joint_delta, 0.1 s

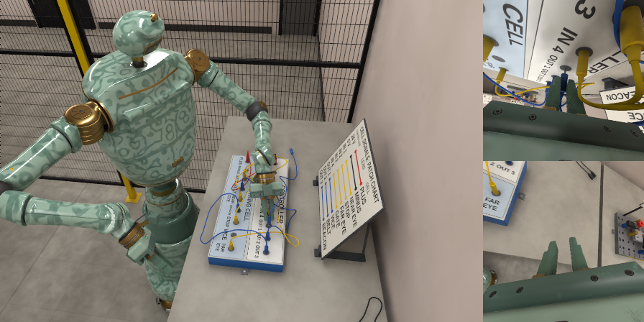R joints 81 83 -95 123 -144 45 -12, 479 -347 187, 68 18 -71, 66 -55 50, 22. L joints 51 26 -64 90 -151 59 -4, 557 32 88, 48 -49 -73, 71 71 0, 12. Torso joints 408. Base. Camera 961 -602 1024, -47 58 -67, 79 62 -2

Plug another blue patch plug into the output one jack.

R500499500499501500500500 L495498500494499493500488
